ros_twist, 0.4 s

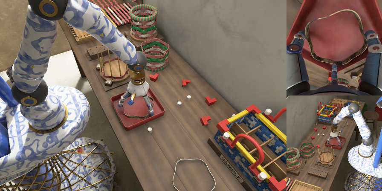R 437 -92 31, 2 2 -100, -22 97 1, 142, tips 0 -82 146, 76 45 143, -58 34 147. Base. Camera 195 -593 757, 29 56 -77, 88 -48 -1

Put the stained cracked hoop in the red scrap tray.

twist: {linear: {x: -0.002, y: 0.001, z: 0.187}, angular: {x: 0.00, y: 0.00, z: 0.00}}
gripper: {position: 0.142}
thumb: {thumb_x: 0.000, thumb_y: -0.040, thumb_z: -0.023}
index: {index_x: 0.038, index_y: 0.018, index_z: -0.030}
middle: {middle_x: -0.063, middle_y: 0.034, middle_z: -0.023}
cmd_vel: {linear: {x: 0.000, y: 0.000}, angular: {z: 0.000}}
